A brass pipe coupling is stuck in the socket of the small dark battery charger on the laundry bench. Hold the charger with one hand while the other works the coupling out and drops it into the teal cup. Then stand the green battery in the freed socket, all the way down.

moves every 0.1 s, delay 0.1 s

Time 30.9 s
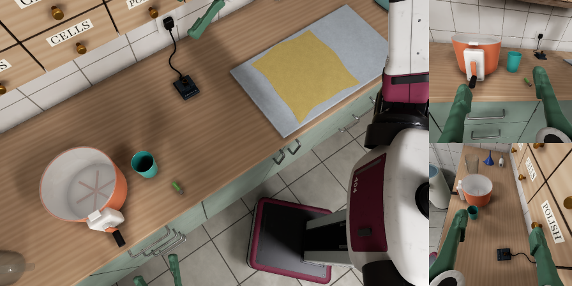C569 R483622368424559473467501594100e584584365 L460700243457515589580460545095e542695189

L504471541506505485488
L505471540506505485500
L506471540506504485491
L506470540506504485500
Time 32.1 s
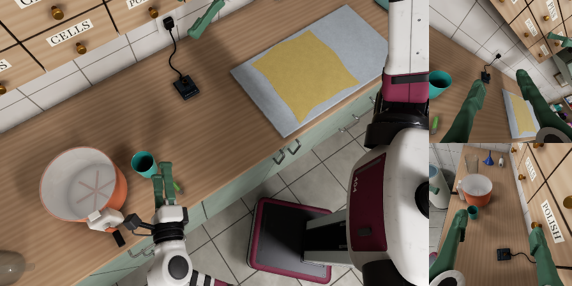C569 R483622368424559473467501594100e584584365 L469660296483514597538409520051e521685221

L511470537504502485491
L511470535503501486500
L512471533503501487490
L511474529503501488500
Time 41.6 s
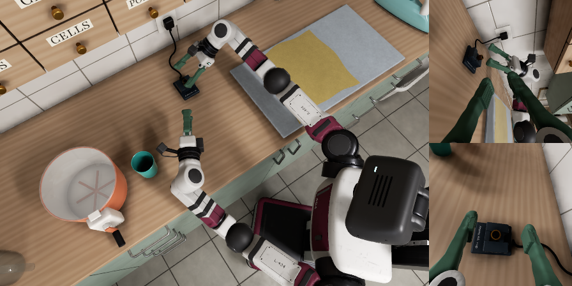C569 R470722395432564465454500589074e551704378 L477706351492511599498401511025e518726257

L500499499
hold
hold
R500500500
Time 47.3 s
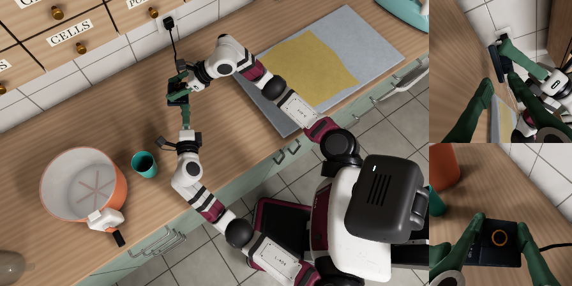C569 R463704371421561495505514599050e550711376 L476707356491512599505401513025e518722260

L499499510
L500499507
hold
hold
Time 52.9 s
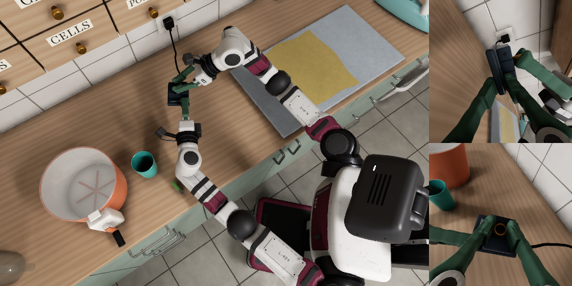C569 R468697371420559489495512599017e553708379 L475707363490512599505401513010e519714264

R501492497501500499500
R502493496502500501500
R502493496
hold
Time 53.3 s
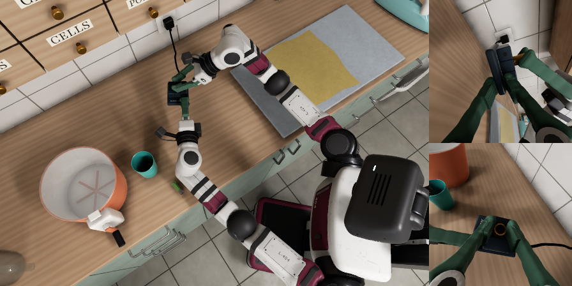C569 R468696371421560490495510599017e552706378 L475707363490512599505401512010e519714264

hold
hold
R501493495504500499500
R501490495506500499500
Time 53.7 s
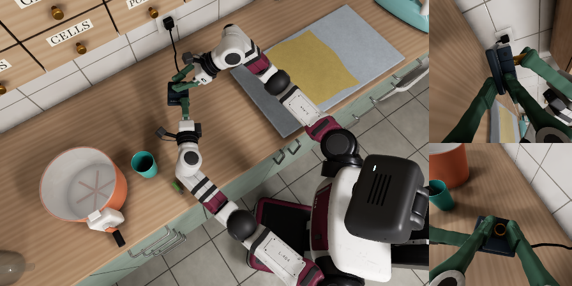C569 R468695371421560490495509599017e552705378 L475707363490512599505401512010e519714264

R502489497501500501500
R503489500496500504500
R503491500498500503500
R502492498502500500500
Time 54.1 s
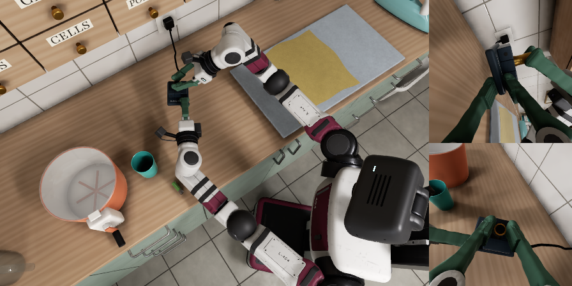C569 R468693370420560491494507600017e552704378 L475707363490512599505401513010e519714264

R500493496503500500500
R500493496
R501494497501501501500
R502496498
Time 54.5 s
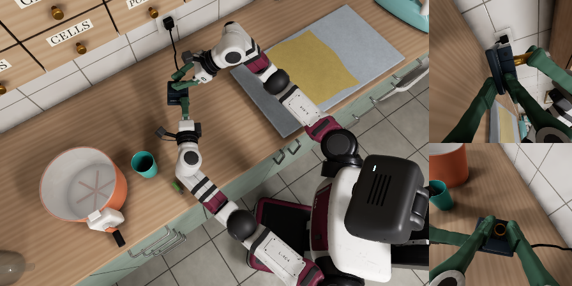C569 R468692370421560492494505600017e551704378 L475707362489511599505401512010e519714264

hold
hold
R502494496503500502500 L501501496499500500500
R503493496504500503500 L501501496
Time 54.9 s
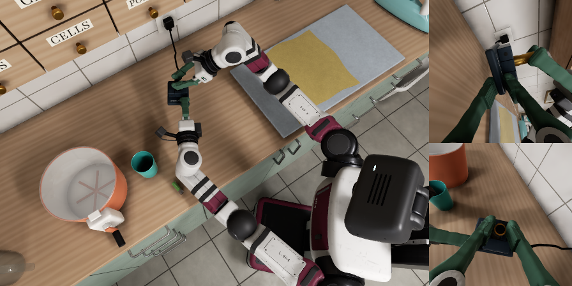C569 R469692370420560492495505600017e551704378 L475707363490512599505401512010e519714264

R502492498500500500500
R500492500495500497500
R500493499498500499500 L500503495
R501493497502501503500
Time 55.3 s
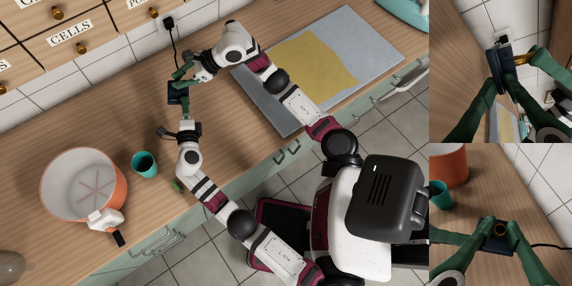C569 R469691371422561491494507600017e550702377 L475706363489512599505401512011e519714264

hold
hold
R502493498
hold
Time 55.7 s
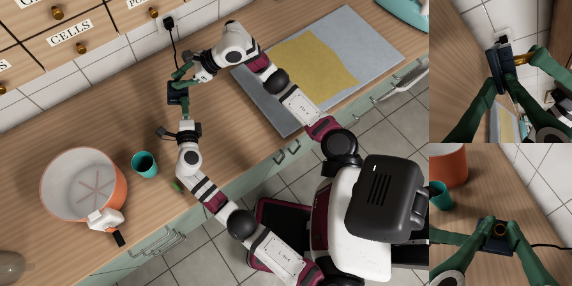C569 R469691370420560493495505600017e551703377 L475706363489511599505401512010e519714264

R502493497501500501500
R503493496504500503500
R503494495507501504500
R503495497502500501500
R501496499495499498500
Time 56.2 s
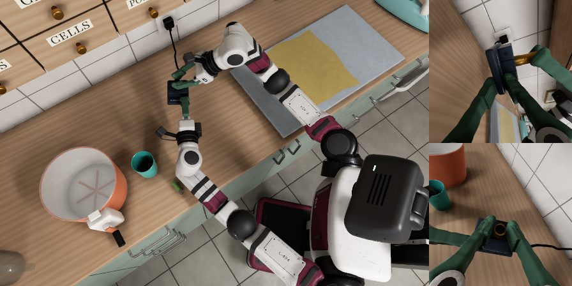C569 R469690370419558497495499600017e551703378 L475707363489511599506401512011e519714264

R500496501492499497500
R500496502493500497500
R500495498502501497500
R501495494510501498500
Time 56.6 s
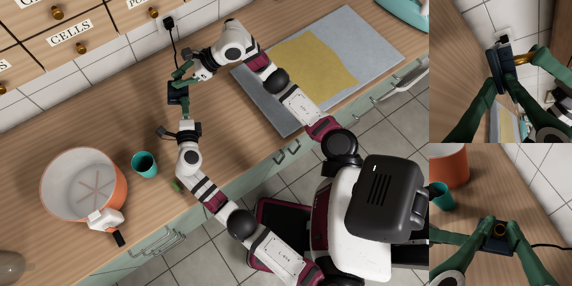C569 R469691371422561490494509599017e550702377 L475706363490512599505401513011e519714264

R502495494506501502500
R504495498498500505500
R505496501493500507500
R505496502493500506500
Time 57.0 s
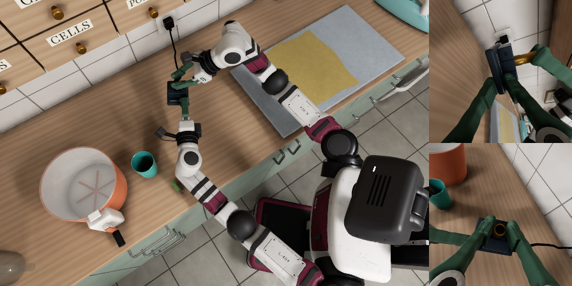C569 R469690370420560493495504600017e552703378 L475707363490512599506401513011e519714264

R503495498499500501500
R500495495504500497500
R500496495504500497500
R501496497
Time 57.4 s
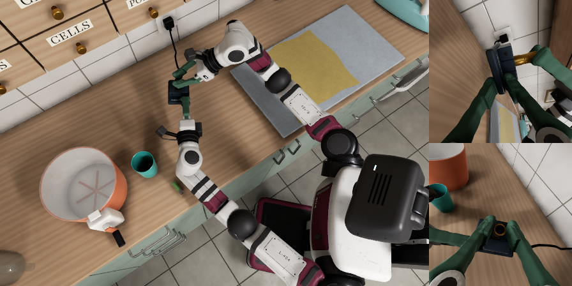C569 R469690370420559493495505600017e551703378 L475706363490511599505401512010e519714264

hold
hold
hold
R502495495504500502500
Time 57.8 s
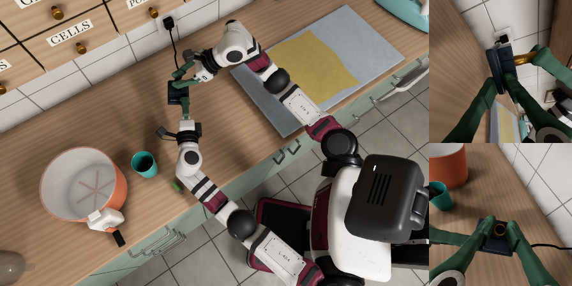C569 R469690371420560493495504600017e551703378 L475707363490511599505401512010e519714264

R502495495506501502500
R501495499498500499500
R501495502490499497500
R501495500495500499500
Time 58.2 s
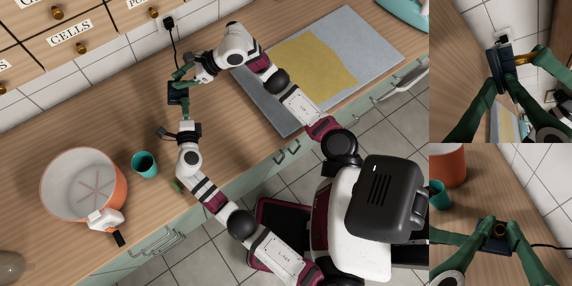C569 R469690371421560492494505600017e551702377 L475707363489512599505401512011e519714264

R502495497503501502500
R502495496504501502500
R502495497502500501500
hold
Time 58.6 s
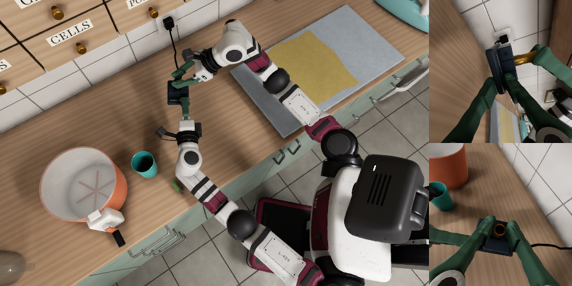C569 R469690371420560493495505600017e551702377 L475706363490511599505401512010e519714264

R502495498501500501500
hold
R502495497500500500500
R500496499497500497500
R499496500494499494500
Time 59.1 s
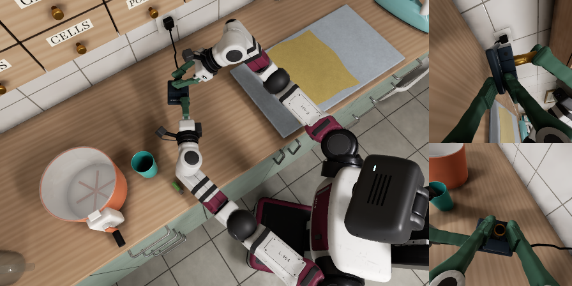C569 R469690371422561492494506600017e550702377 L475706363489512599505401512011e519714264

R498496501493500492500
R498496501494500493500
R499496500496500496500
hold
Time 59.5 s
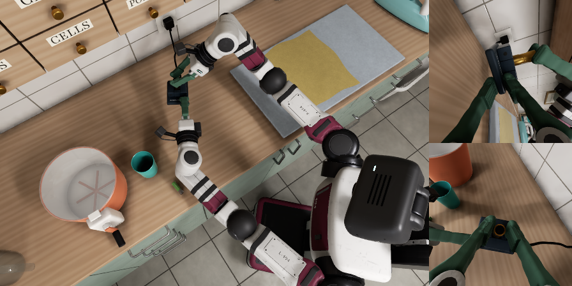C569 R468690371429568485494516599017e547697374 L475706363489512599504401513010e519714264

hold
R501500499501501503500
R501504498501502506510
R502504498501502508503
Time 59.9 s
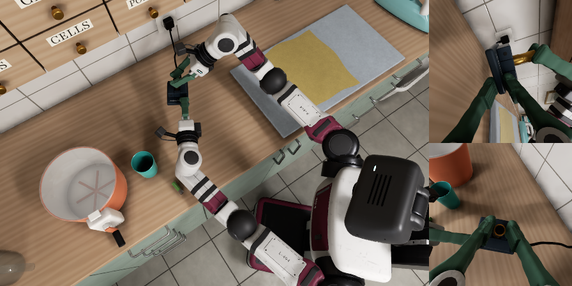C569 R468691371427566486494515599017e547698375 L475707362489512599504401513010e519714264

R503503498501501508515
R503502498501500505500
hold
R501500497
